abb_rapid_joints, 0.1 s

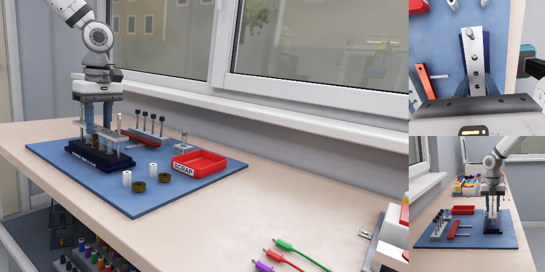R joints 31 18 116 0 46 -120, 449 -231 96, 0 0 -100, -100 2 0, 36. Torso joints 429. Base. Camera 68 -847 284, 78 57 -26, 61 -79 10
MoveAbsJ [30.7,17.8,116.0,0.1,46.0,-119.8], vmax, fine, tool0;
g_MoveTo 35.8;
Set_torso [428.9];
Set_base [0.0,0.0,0.0];

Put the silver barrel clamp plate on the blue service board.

MoveAbsJ [30.7,17.9,116.0,0.1,46.0,-119.8], vmax, fine, tool0;
g_MoveTo 0.0;
Set_base [0.1,0.0,0.0];
